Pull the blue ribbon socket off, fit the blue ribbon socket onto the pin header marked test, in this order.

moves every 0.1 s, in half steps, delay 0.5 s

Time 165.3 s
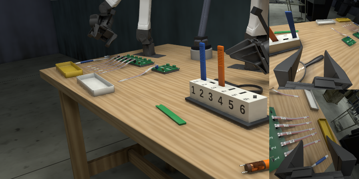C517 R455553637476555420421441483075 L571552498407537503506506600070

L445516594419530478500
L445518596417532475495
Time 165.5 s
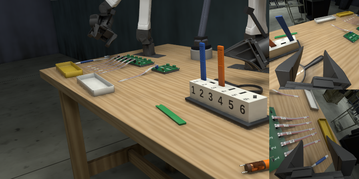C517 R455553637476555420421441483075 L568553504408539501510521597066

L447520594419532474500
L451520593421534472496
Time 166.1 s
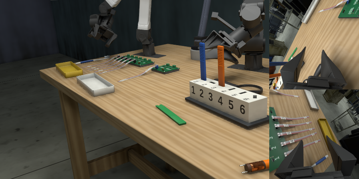C517 R455553637476555420421441483075 L553554527415551490539576553052

L447508598425548470500
L449514598427550466496
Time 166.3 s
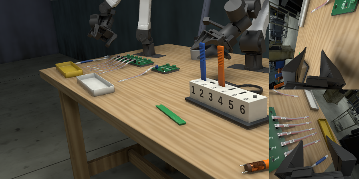C517 R455553637476555420421441483075 L549556535418556486550581530048

L451522599429550462500
L449524598429552460497
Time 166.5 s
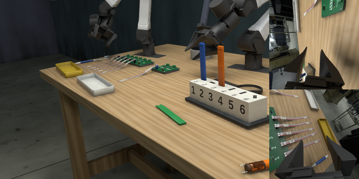C517 R455553637476555420421441483075 L545559543422560482560579506044

L451524591433550460500
L455524583441546460500
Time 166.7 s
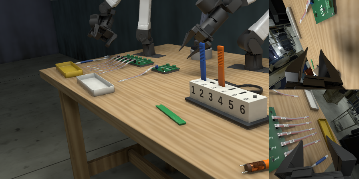C517 R455553637476555420421441483075 L540559551425563477566572481039

L466524567451538466500
L474522553461532471500
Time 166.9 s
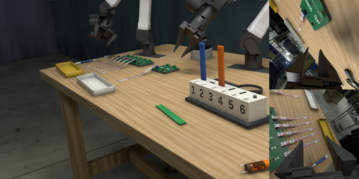C517 R455553637476555420421441483075 L535560559428565474569559458035

L483516535473522481500
L489510520484512490497
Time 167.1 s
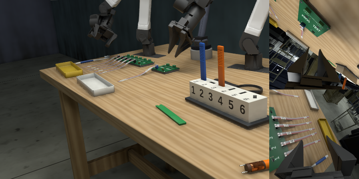C517 R455553637476555420421441483075 L530562567432567471567541438032

L496504508494504496497
hold
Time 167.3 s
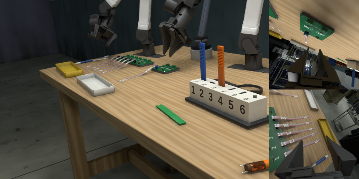C517 R455553637476555420421441483075 L526563574436570468561523424032

hold
hold
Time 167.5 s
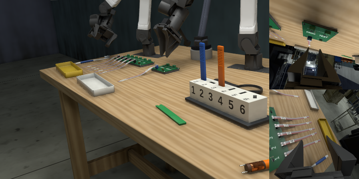C517 R455553637476555420421441483075 L524565578438571467556509417032

hold
L484508498500500500500
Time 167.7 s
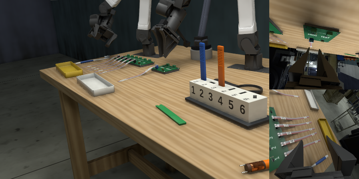C517 R455553637476555420421441483075 L523566580439572466553505416029

L472518493502498500500
L466530493
L468538489504498500500
L472538491
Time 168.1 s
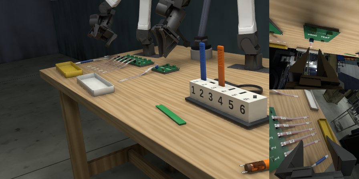C517 R455553637476555420421441483075 L523566580439572466553505416029

L480538493
L488534496
